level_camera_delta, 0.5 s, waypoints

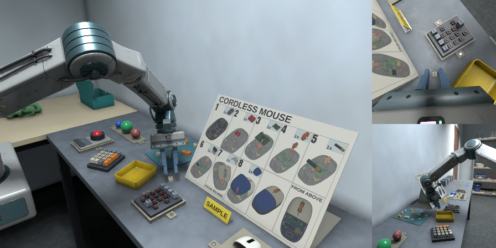R -53 463 740, 10 89 -44, -97 0 -22, 23. Camera 505, 0 38 93, 100 1 0

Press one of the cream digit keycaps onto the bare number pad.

R500513499500500500500
